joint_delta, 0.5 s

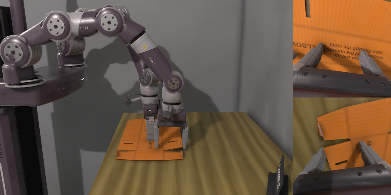R joints -7 62 13 67 0 40 -90, 541 -129 19, -4 -1 -100, -99 -12 5, 85. L joints -28 52 23 77 -1 28 35, 455 -16 15, 1 0 -100, -11 99 0, 93. Torso joints 710. Base. Camera 624 -1032 424, -17 95 -25, 99 17 -3

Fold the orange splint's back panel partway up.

R500469490514500559500499 L497517502490480495522501 T499 B500500500
